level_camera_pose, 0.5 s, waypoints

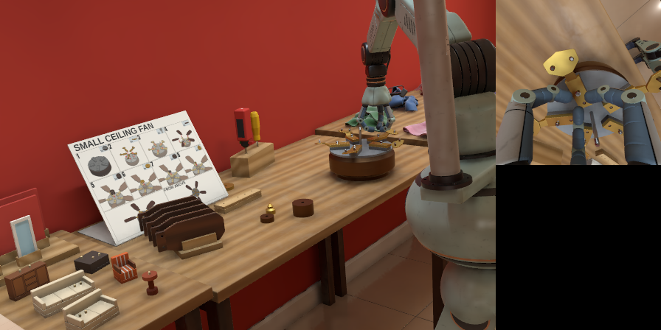R 370 492 1877, -1 100 -1, -41 -1 -91, 21, tips 0 -19 132, 16 10 133, -16 9 133. Base. Camera 617, -3 29 96, 99 11 0
R592623719499600499459499409021t500500500i500500500m500500500 B500500500

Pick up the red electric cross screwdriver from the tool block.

R592619719499600499460499408021m499500500
